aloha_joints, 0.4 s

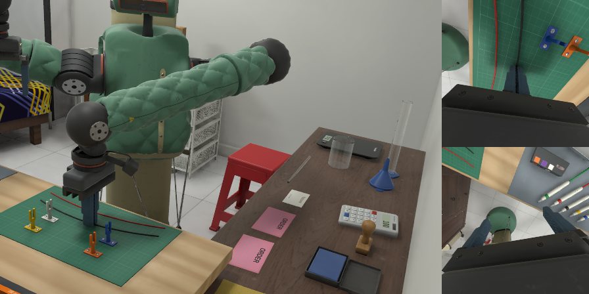R joints 147 67 -122 120 -62 99 -131, 572 -389 1069, 0 0 -100, 0 -100 0, 110. L joints 111 5 -110 75 115 -78 120, 838 -175 874, 0 0 -100, 83 -56 0, 3. Torso joints 446. Camera 1699 -147 1394, -90 24 -37, 22 97 10
[1.930, 0.092, -1.927, 1.316, 2.003, -1.362, 2.086, 0.02, 2.570, 1.178, -2.126, 2.091, -1.086, 1.735, -2.290, 1.00, 0.446]

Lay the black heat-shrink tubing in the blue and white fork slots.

[1.938, 0.091, -1.917, 1.308, 2.009, -1.378, 2.083, 0.00, 2.570, 1.178, -2.125, 2.091, -1.086, 1.736, -2.290, 1.00, 0.446]
